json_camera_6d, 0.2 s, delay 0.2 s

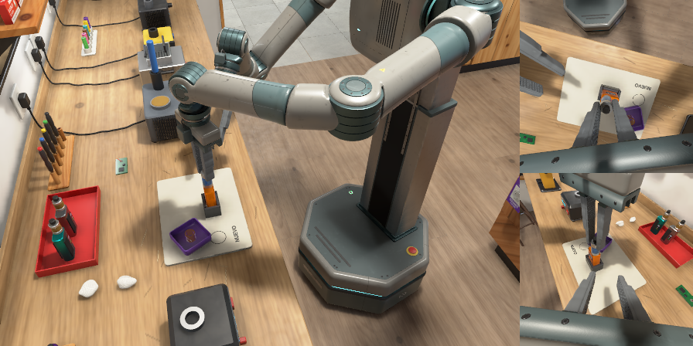R -132 -96 1149, -23 97 3, -93 -23 28, 44. L -136 -4 1073, 4 71 70, 59 55 -59, 25. Base. Camera 881, -4 -72 -70
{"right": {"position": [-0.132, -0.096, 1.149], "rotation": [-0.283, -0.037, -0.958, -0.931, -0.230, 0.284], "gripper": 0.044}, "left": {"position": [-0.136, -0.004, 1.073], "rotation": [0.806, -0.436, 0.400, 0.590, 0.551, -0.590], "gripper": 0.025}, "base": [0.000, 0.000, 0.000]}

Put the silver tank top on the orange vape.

{"right": {"position": [-0.132, -0.096, 1.149], "rotation": [-0.283, -0.038, -0.959, -0.931, -0.230, 0.283], "gripper": 0.044}, "left": {"position": [-0.136, -0.002, 1.076], "rotation": [0.996, 0.027, -0.081, -0.077, 0.699, -0.711], "gripper": 0.015}, "base": [0.000, 0.000, 0.000]}
